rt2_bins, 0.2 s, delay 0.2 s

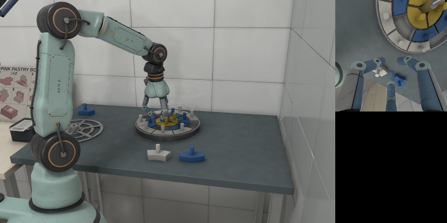R 314 -236 128, 5 -3 -100, 18 -98 4, 31, tips 0 -23 147, 21 12 146, -20 12 146. Base. Camera -777 -526 600, 90 21 -37, 22 -98 -2

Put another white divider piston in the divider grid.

0 98 122 119 131 132 154 199 128 128 128 128 128 128 128 128 128 128 128 128
